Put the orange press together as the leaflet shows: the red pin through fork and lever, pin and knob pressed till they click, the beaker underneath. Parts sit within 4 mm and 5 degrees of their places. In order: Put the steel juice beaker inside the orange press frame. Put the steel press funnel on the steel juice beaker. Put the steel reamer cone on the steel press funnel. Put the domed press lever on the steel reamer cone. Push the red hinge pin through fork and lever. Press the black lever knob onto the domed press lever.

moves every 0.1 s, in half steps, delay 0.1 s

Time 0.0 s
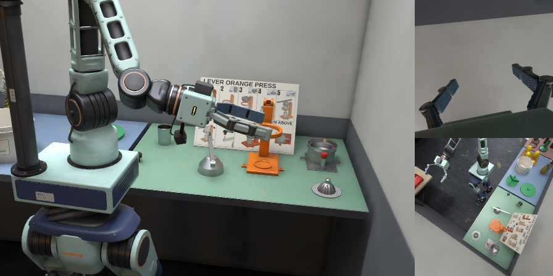C523 R534579462597522494503514599138e429507523

hold
B499498501
B498494502
B497489504
B495483506
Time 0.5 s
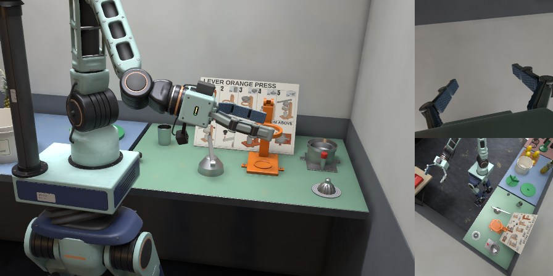C523 R536579462597522494503514599138e430507523

B493477508
B491473510
B490470511
B490468512
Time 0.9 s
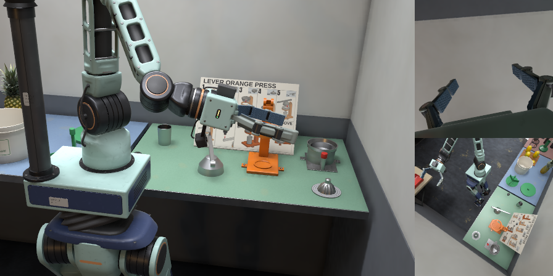C523 R547579460597522497500514599138e439507518

B490466512
B489465513
B489466513
B490467512
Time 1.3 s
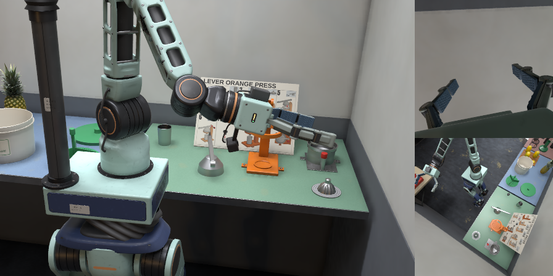C523 R564579457597522501496514599138e453507512

B490468511
B491471510
B492475509
B494480508
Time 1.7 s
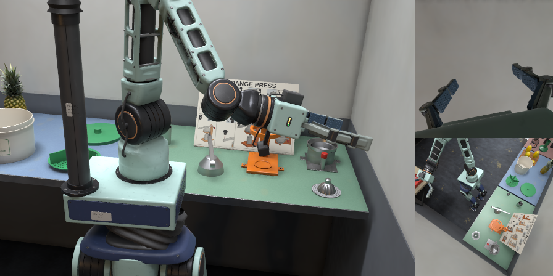C523 R579579455597522504493514599138e467507506

B495485506
B497491503
hold
hold
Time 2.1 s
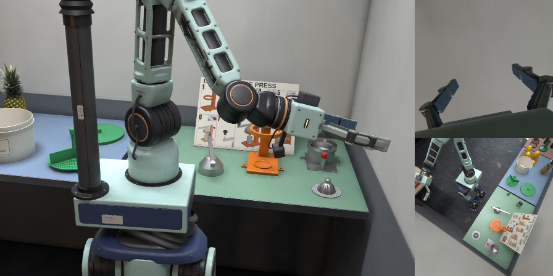C523 R585579455597522505491514599138e474507503

hold
hold
hold
R500508547487484500460
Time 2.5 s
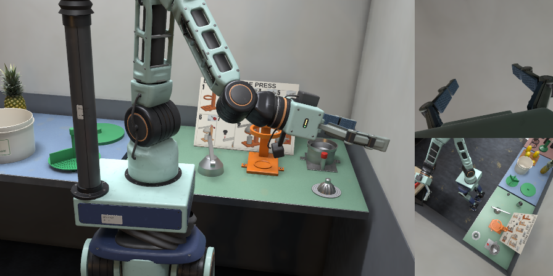C523 R584579455597522505491514599138e473507503

R501518592473468498460
R497520610469462496460
R493518608470462493460
R488518607470462493500
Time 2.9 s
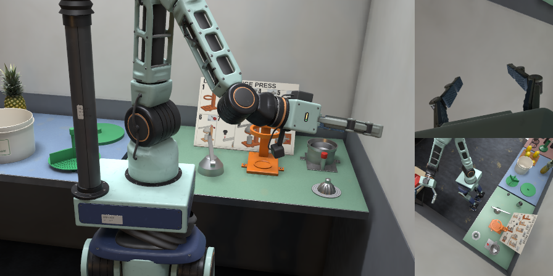C523 R584582471595523520474530592120e473507504

R485518606470462493500
R487518605470460493500
R487520605471460494500
R485520604472462493500
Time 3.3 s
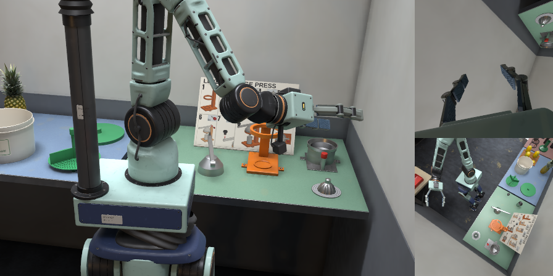C523 R581586497586525544450555567092e472507506

R480520603471462492500
R477520602470460490500
R473522600473460490500
R473524600473460490500
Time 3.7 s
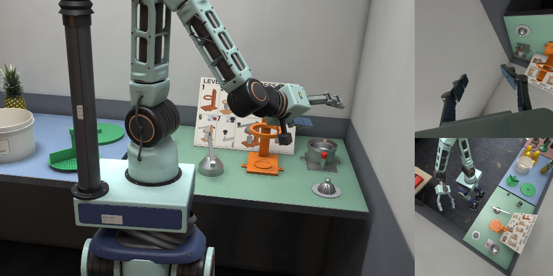C523 R576591520573531561439571537092e471507507

R475524599471462492500
R472526599472462489500
R465526599470460487500
R461528597472460489500
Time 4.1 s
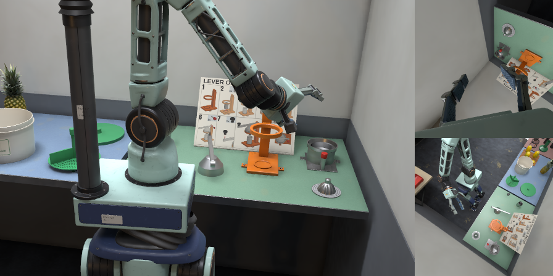C523 R571596539559539571439579506092e470507509

R459526596473462488500e495500514
R460528593473464488500e496500515
R459528591473464488500
R453528590474462485500
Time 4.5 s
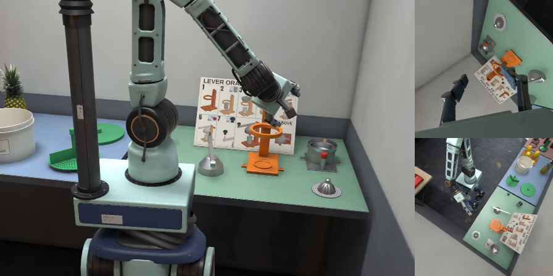C523 R560603563539552576452582468092e469507511

R447528590472462483500
R445528587475464484500
R445530584475464484500
R444532582474464482500
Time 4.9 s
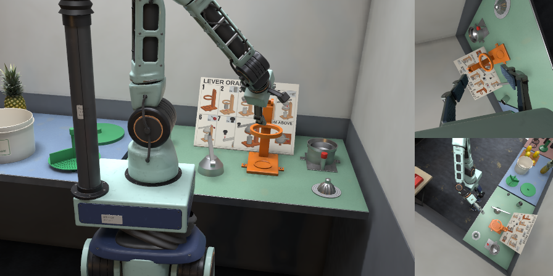C523 R548610583525563573476577441092e468507512

R440532583476464481500
R436528581479466478500
R436526578482466479500
R435528577483464478500
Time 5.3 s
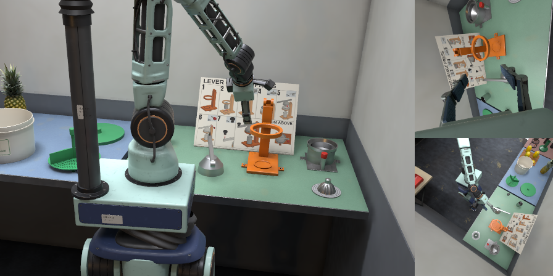C523 R537616599518572567502568426092e471507514

R437536575483462478500
R437538575485462476500
R438536574488464477500
R439530569492468479500
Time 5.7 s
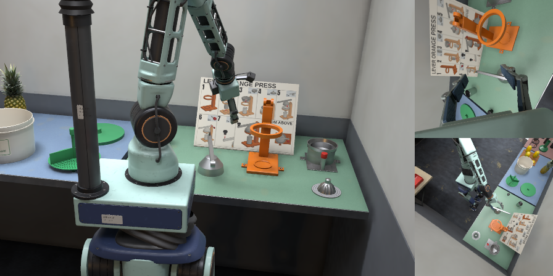C523 R521624618513578561539553424092e482508518

R443526561496472481500
R445526559496472481500
R443536568496468478500e501518572
R437544573496464475500
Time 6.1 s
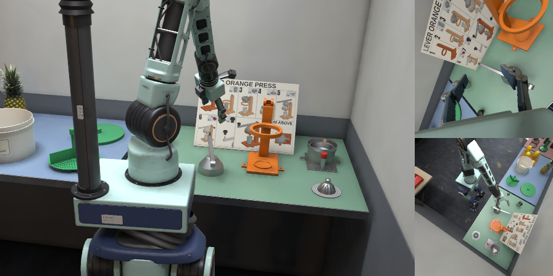C523 R509630630511579560560543432092e488511529

R431546572499462476500
R429546569502464476500
R428544564503466478500
R426544561504464479500
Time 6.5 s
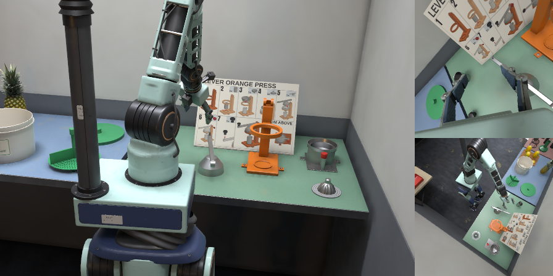C523 R493642647509578562585527455092e487517547

R429548561508462477500
R432552559509464478500
R428554557509464478500
R426552551510464480500
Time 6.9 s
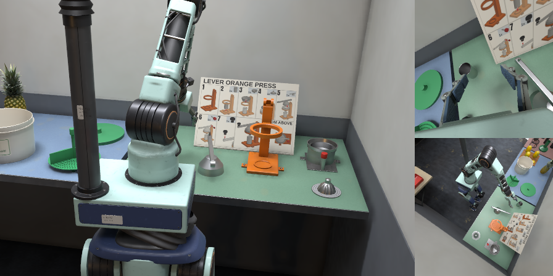C523 R477653661504573568598512482092e486527563

R421552545511466482500e499558561
R437540533509474486500
R468520514505486494500
hold
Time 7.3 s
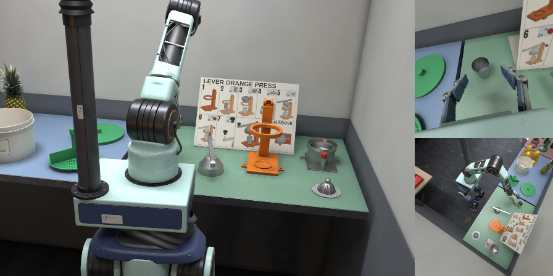C523 R462662670497569573600500504092e484539577

hold
hold
R499520516
R496540531
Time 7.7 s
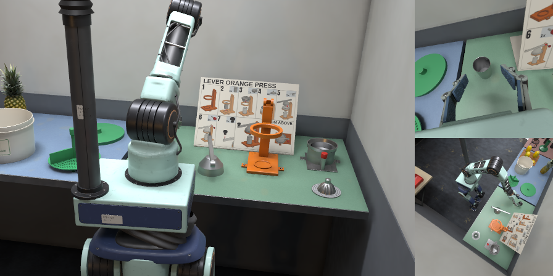C523 R462663670496568573600500505092e485540577

R494550535
R494544532
R496534528
R498528527
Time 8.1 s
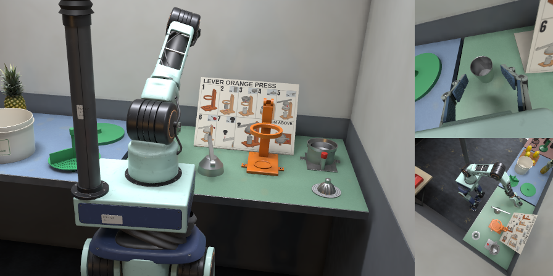C523 R460673677496568573600500505092e484549584

R499524526
R501522522
R500514513
hold
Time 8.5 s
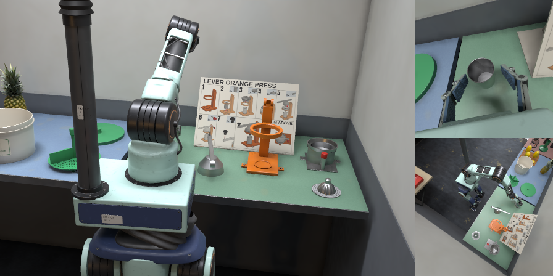C523 R460678682496568573600500505092e483556588

hold
hold
R500500500500500500460
R500500500500500500460
R500500500500500500460
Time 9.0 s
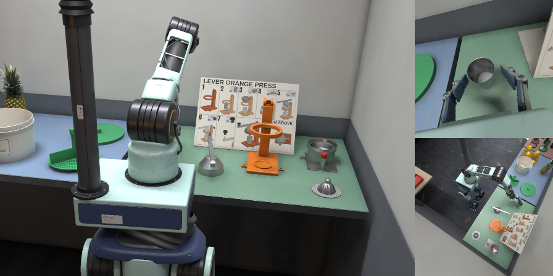C523 R460678683496568573600500505089e483557589

R500500500500500500467
hold
hold
R500494500
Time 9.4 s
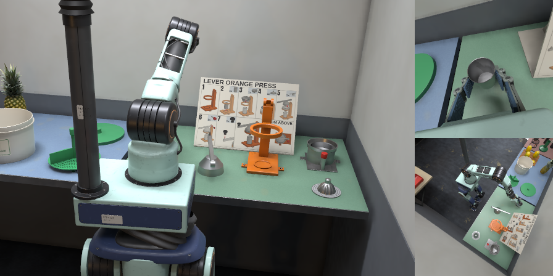C523 R460678683496568573600500505055e483557589

R503468498
R508440491500502500500
R526432475500506500500
R543436458500508500500
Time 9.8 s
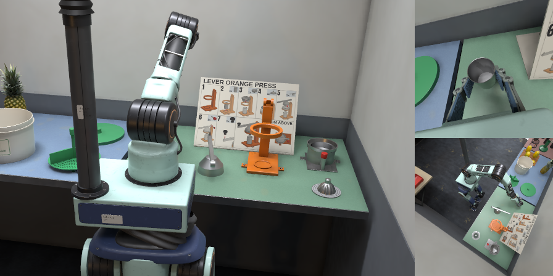C523 R461671682497568573600500504054e482551585

R556440448500508500500
R561442444500510500500
R561446441500510500500e525444441
R560448440500510500500e525446436
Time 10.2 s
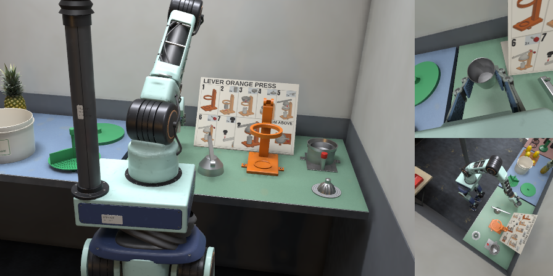C523 R472658671501568573600500498054e486537574

R564452439500510500500e521450434
R565458436497510500500e519456436
R567466432497510500500e520460437
R568474431500508500500e521466439
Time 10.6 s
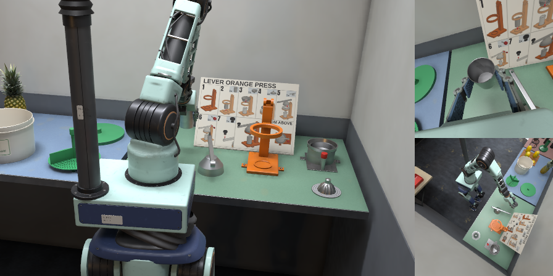C523 R486647657507568573600500490054e491526560

R570482430500508500500e524474442
R569488428500508500500e524478442
R569494428500508500500e525484446
R569498428500508500500
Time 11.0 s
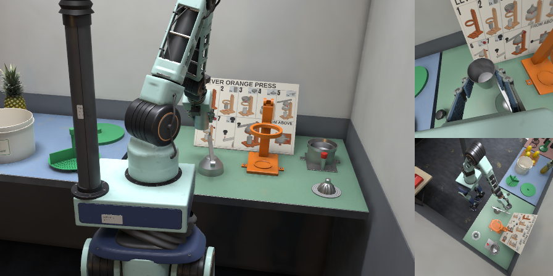C523 R501643642512568572599500484054e496520547

R569504428500508500500
R570510427500510500500
R570514430500510500500
R571518431500512500500
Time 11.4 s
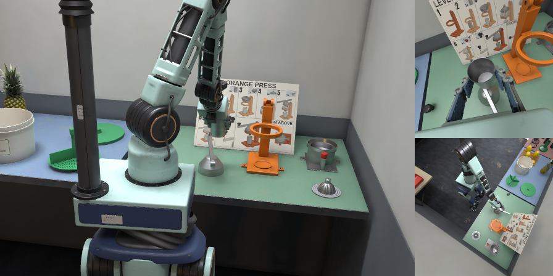C523 R517644626516568571597500478054e502518536

R573528437500516500500
R572540446500520500500
R568556467499526498500
R561572484499532498500
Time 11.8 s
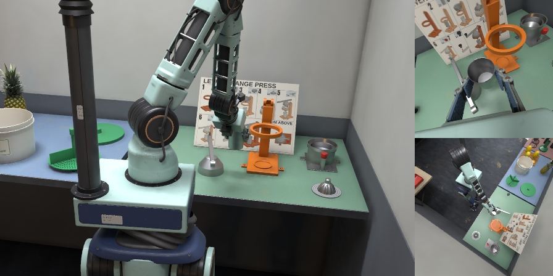C523 R533650612524568570594501467054e511520532

R556584501497538500500e551568577
R546582508497536500500
R525550506499522498500
R507516502499508498500
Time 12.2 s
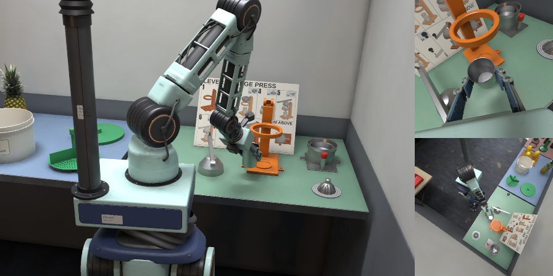C523 R545667611541568561583501444054e522534546

hold
hold
hold
hold
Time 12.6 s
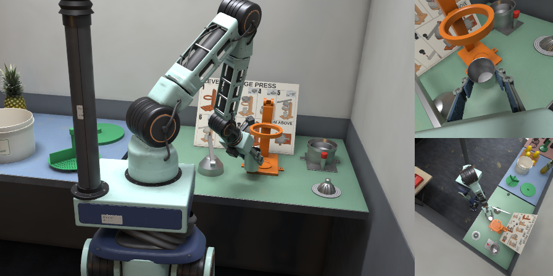C523 R546669611543568559581500441054e522536549

R516504528
R534508555
R541512564500500500500
R539508561
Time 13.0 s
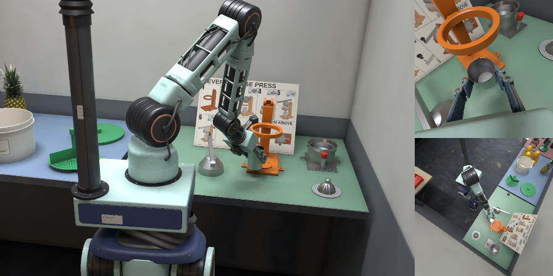C523 R551670619543568559581500441054e523538551

R539508561
R536510558
R522516536
R506518511
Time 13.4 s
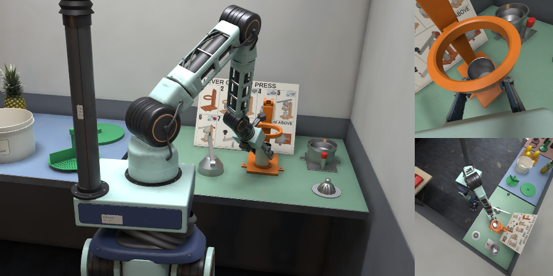C523 R559673632543568559581500441054e524543557

R502510499502500499500
R500504497
hold
hold
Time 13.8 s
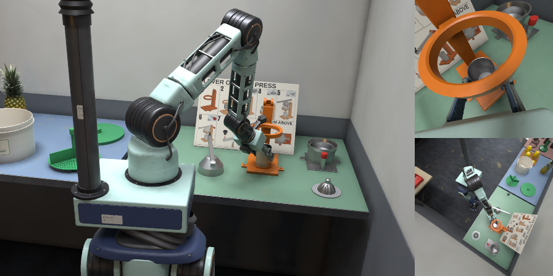C523 R559675633543568560581500441054e525546558

R500502500500500500540
R500502500500500500540
R500502500500500500540
R500498500499500498540
R500498500499500498540
